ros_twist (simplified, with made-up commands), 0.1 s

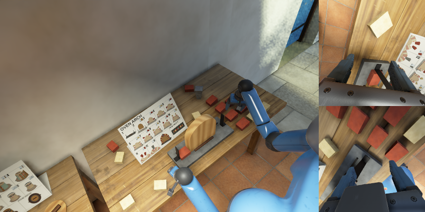R 569 -339 187, 19 1 -98, -67 -73 -14, 78. L 467 215 151, 42 0 -91, 89 17 42, 78. Base. Camera 84 378 1194, 61 -27 -74, -56 -81 -16

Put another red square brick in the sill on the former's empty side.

right_twist: {linear: {x: 0.003, y: -0.079, z: -0.100}, angular: {x: -0.07, y: 0.38, z: 0.22}}
right_gripper: {position: 0.078}
left_twist: {linear: {x: 0.000, y: 0.000, z: 0.000}, angular: {x: 0.00, y: 0.00, z: 0.00}}
left_gripper: {position: 0.078}
cmd_vel: {linear: {x: 0.000, y: 0.000}, angular: {z: 0.00}}
